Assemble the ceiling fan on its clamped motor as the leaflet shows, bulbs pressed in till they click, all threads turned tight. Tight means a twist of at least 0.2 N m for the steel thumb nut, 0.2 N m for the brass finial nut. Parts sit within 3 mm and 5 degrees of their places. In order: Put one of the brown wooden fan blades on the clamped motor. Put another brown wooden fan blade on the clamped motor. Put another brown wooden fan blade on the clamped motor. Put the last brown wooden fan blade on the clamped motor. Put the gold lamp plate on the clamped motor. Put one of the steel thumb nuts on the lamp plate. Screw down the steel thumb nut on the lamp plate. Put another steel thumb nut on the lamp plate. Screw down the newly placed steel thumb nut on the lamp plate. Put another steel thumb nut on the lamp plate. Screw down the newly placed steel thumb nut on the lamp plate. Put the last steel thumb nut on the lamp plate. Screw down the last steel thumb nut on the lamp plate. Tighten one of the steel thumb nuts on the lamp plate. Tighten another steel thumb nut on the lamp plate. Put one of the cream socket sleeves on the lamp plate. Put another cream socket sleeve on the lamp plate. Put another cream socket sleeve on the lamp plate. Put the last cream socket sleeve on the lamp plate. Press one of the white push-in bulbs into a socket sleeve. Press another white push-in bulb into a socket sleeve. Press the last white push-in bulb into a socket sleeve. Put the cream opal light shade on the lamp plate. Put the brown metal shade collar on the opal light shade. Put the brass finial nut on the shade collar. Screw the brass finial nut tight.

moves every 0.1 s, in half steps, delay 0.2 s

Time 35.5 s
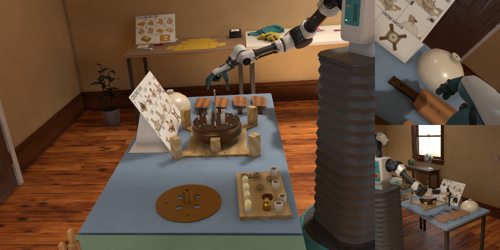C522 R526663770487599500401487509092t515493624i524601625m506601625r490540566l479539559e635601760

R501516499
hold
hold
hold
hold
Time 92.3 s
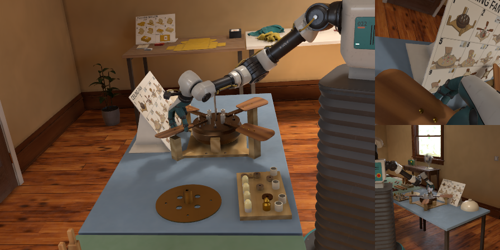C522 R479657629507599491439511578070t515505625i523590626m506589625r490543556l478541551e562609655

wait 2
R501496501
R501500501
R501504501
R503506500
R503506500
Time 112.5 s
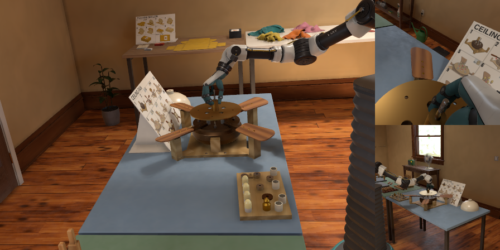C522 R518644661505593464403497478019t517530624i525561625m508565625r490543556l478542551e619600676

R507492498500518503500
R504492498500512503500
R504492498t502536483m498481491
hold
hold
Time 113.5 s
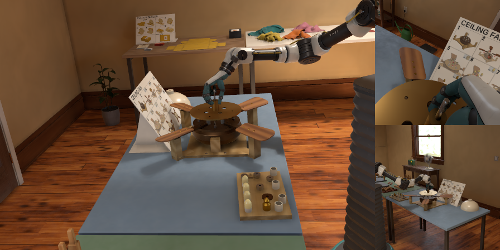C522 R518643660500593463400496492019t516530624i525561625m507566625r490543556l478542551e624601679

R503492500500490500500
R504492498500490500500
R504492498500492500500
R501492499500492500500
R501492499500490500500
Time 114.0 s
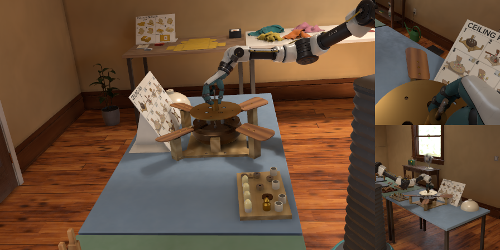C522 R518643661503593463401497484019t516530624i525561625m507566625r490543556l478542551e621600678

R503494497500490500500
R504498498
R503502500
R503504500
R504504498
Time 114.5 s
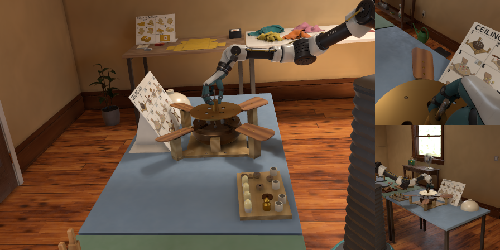C522 R518644661506593464403497477019t516530624i525561625m507566625r490543556l478542551e619600676

R504504498
R504504498
R504494498
hold
hold
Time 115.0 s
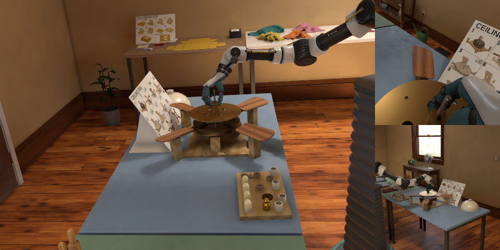C522 R518646661505593464403496477019t516530624i525561625m507566625r490543556l478542551e618601675

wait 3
R503492500
R503486500
R504482498t504536483m498480491
R503482497
hold
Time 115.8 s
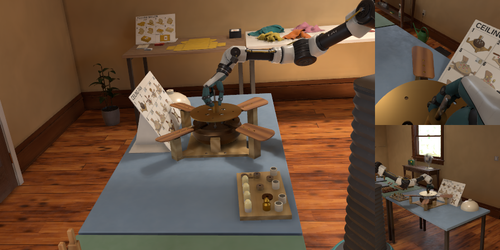C522 R518645661506593464403497477019t516530624i525561625m507566625r490543556l478542551e619601675

hold
hold
R503492500501484501500
R504492498503470503500
R503492497502476504500
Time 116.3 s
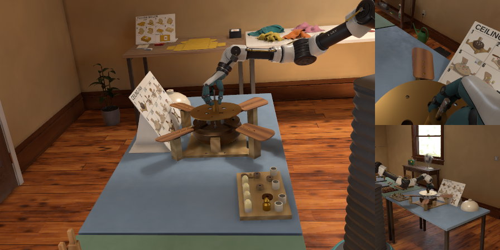C522 R518644661506593464403497477018t516530624i525561625m506566625r490543556l478542551e619600676

hold
hold
hold
hold
hold
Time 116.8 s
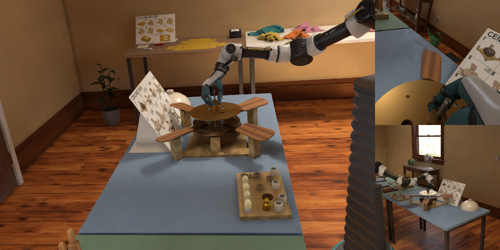C522 R518644660509593466407495463018t517530624i525561625m506565625r490543556l478542551e614599673

R504492498503502500500
R506494497
R506498497501502501500
R504500498
R503502500
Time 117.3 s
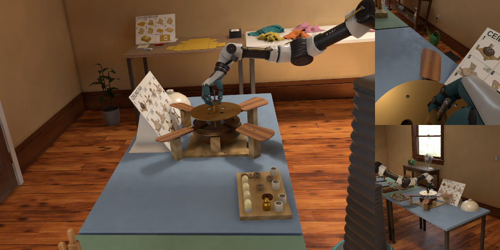C522 R518644661509594467407496464018t517530624i525561625m506565625r490543556l478542551e615599673

R504504498
R504504498
R504504498
R504502498t502536483i496484494
R504502498
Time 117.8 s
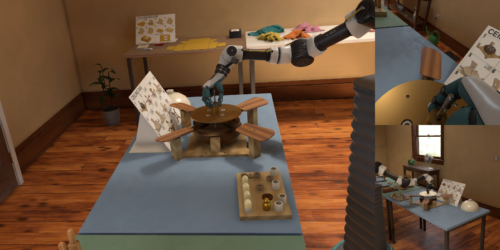C522 R518647660508594467407496464018t517530624i525561625m506565625r490543556l478542551e615600672

R504504498
R504506498
R504504498
R503502500
R504504498
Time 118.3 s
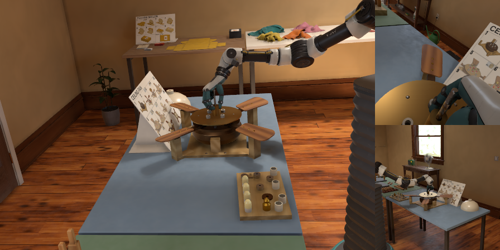C522 R518650660508594466407496464018t516530624i523561625m505566625r490543556l478542551e615601671

R504502498
R504502498
R503502500
hold
hold
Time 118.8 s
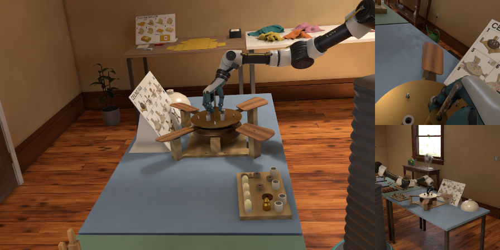C522 R518652660508594467407496464018t515530624i523561625m505566625r490543556l478542551e615602670

R504494498
hold
R504498498t501528489i498488495m500484493
Rt500510497i499496499m500494498
Rt500499500i500501500m500501500
Rt500497500i500503500m500503500
Rt500495500i500505500m500505500
Rt500488500i500513500m500512500r500498503l501498502
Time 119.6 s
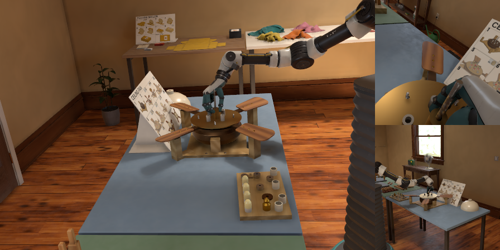C522 R518653660508594466407495464021t515529624i523562625m505567625r490543556l478542551e614602670

Rt500490500m501509500r500498506l501497504
Rt500494500i501507500m501503500r500499504l500499504
Rr500499503l500499503
Rr500500502
R503490497l500500502
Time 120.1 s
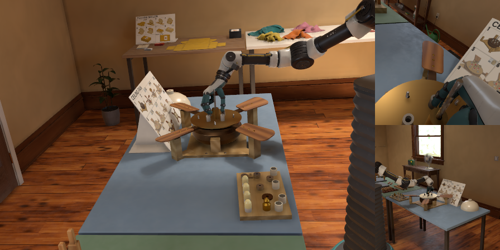C522 R518653661508594467407495464044t515518624i523576625m506577625r490541561l479540554e614602670

R503466497r500500502l500500502
R503436497r500500502
R507406490r500500502l500500502
R512394476501498501500r500500502
R518410443503496503500
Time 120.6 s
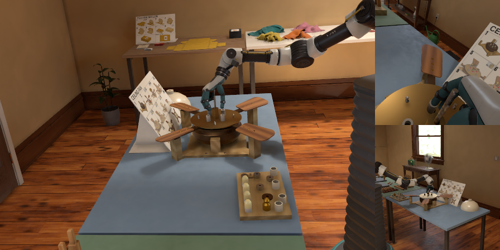C522 R518647660508594467407495464043t515518624i524575625m506575625r490541563l478539557e615601672

R527442410504496504500r500499501l501500501
R534488389506494506500
R535520382506492508500r500500501
R534540380507492510500
R534544383509490511500
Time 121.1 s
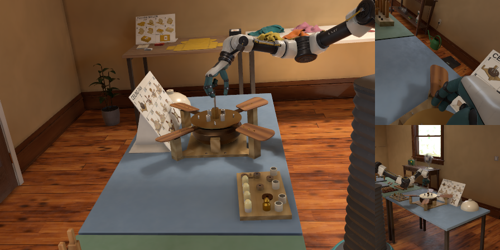C522 R523630644506595471408494461043t515518624i524575625m506575625r490540566l479539559e620600678

R538544384509486511500
R539544383507482513500
R541544384509476511500
R541546387512470508500
R542546386514462505500
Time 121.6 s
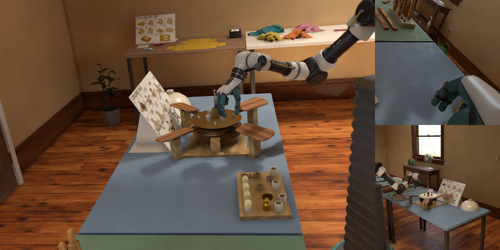C522 R531642614499597478414488451043t515518624i524575625m506575625r490540566l479539559e626621659

R542546386516456504500
R542546389516452504500
R542548391516450504500
R541548404514454502500
R535546420514460502500
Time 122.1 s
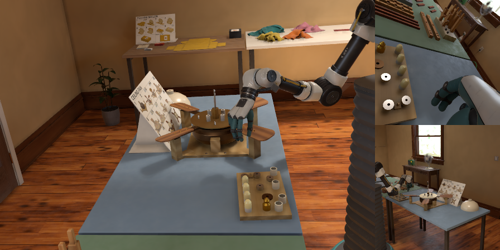C522 R542655585500599490436492423043t515518624i524575625m506575625r490540566l479539559e629632628

R524546448510472501500
R513544471504484501500
R507526490501494501500
R504508496
hold
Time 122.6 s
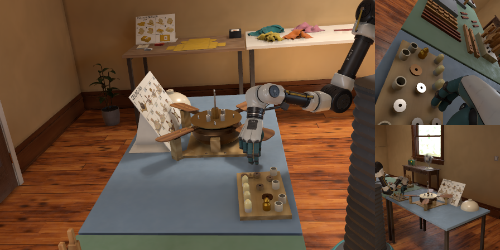C522 R549668568500600500463500407043t515518624i524575625m506575625r490540566l479539559e631632609

hold
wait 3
R501498501
hold
hold
hold
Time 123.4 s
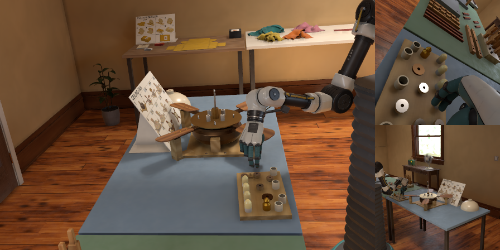C522 R549670567500600500463500407043t515518624i524575625m506575625r490540566l479539559e631632609

R501516499t500503500i500499500m500498500
R500536500t501515498i499493499m500493498r500500498l500500498
R500548500t500505500i499498500m500497499r500500499l500499500
R501548499t501516497i499491499m500491498r500500498l500500498
R503540500t499495501i500501500m500502501r500500501l500500501
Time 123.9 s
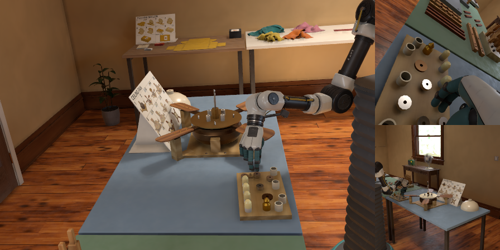C522 R548675568500600500463500407031t516525623i523572625m506571624r490540565l479539559e631632609

R504528498t499494501i501502500
R503514500t499490502i501504501
hold
hold
hold
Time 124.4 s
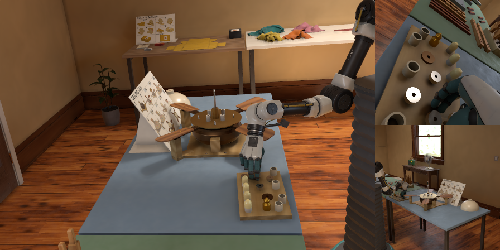C522 R548684568500600500463500407035t515522624i524572625m506572625r490540566l479539559e632633609

Rt500512500i500488500m500489500
hold
Rt500503500i500497500m500498500
Rt501505499i499498499m500499499r500500499l500500499
Rt502510497i499496498m499496498r500500497l500500497
Rt502516496i499492498m499493498l501500497
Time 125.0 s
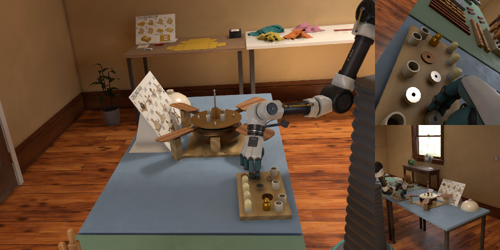C522 R548684568500600500463500407022t514528625i524565626m507566625r490540566l479539559e632633609

R501480501t501513496i499492498r500500497
R503452506i498491497m500494498r500500497l501501498
R504430528500498500500t501507498i499492498m500497499l501500498
R504422562501494499500r500500497l500500498
R507422592501494496500t502509498m500497499r500500497l500500498
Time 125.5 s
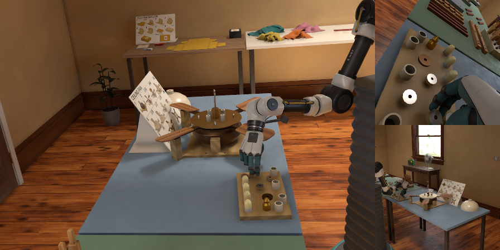C522 R549678569500600500463500407017t514532624i524565625m506563625r490540562l479540556e632633610

R508424607500494497500t502511497i498492498m500496499l500500498
R510432614500492500500t502513496m500496498r499501497l500501498
R512436619500492500500
R512444619500494500500t502514496i499491497m500495498l500501499
R510450617499494501500i499490497r500501499l500501499
